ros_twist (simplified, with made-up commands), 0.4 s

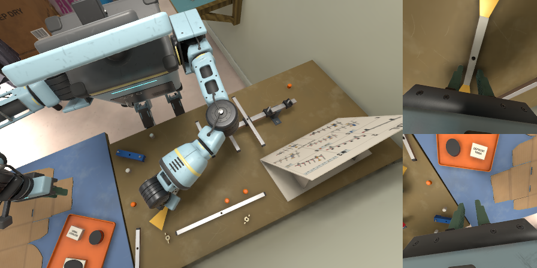R 441 -341 193, 0 0 -100, -11 -99 0, 25. L 546 -18 16, 0 0 -100, 73 68 0, 32. Base. Camera 664 148 779, -42 4 -91, 29 95 -9

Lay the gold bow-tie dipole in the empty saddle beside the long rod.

right_twist: {linear: {x: 0.000, y: 0.000, z: 0.000}, angular: {x: 0.00, y: 0.00, z: 0.00}}
right_gripper: {position: 0.025}
left_twist: {linear: {x: -0.001, y: 0.000, z: -0.003}, angular: {x: 0.00, y: 0.00, z: 0.00}}
left_gripper: {position: 0.000}
cmd_vel: {linear: {x: 0.000, y: 0.000}, angular: {z: 0.000}}
